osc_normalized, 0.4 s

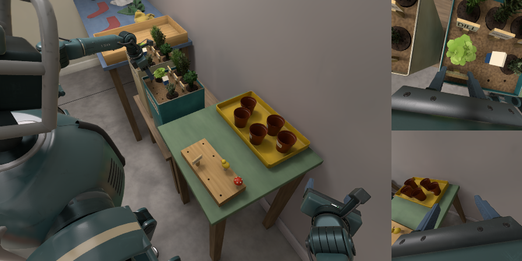R 556 -342 204, 81 30 -50, 34 -94 -2, 82. L 510 559 124, 28 -5 -96, -18 -98 0, 47. Base. Camera 136 -352 770, 37 54 -75, 79 -61 -5

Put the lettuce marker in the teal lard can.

[0.000, 0.000, 0.000, 0.000, 0.000, 0.000, -0.48, -0.004, -0.002, -0.079, 0.000, 0.000, 0.000, 0.29, 0.000, 0.000, 0.000]
